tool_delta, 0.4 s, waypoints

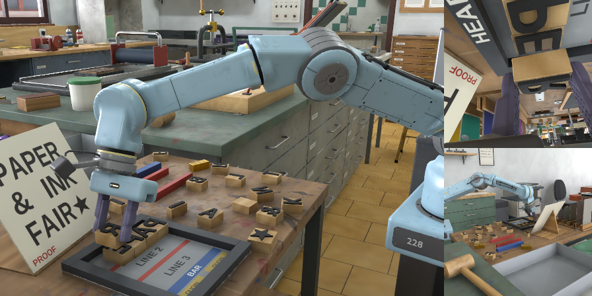R -189 323 609, -18 92 -36, 89 0 -45, 41. Base. Camera 388, 0 30 95, 100 0 0

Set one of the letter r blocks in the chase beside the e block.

R482500517501500503494 B500500500
